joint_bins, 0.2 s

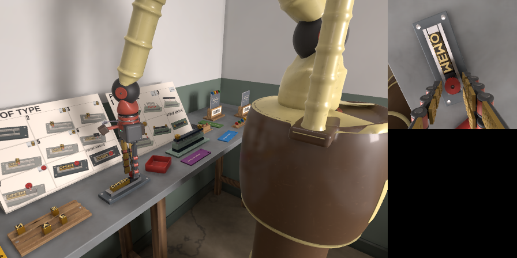R joints -33 35 37 89 0 19 140, 481 298 909, 0 0 -100, 96 -28 0, 34. Torso joints 417. Base. Camera -107 710 1332, 57 -73 -36, -78 -62 2

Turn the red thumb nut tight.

128 128 128 128 128 129 121 65 128 128 128 128
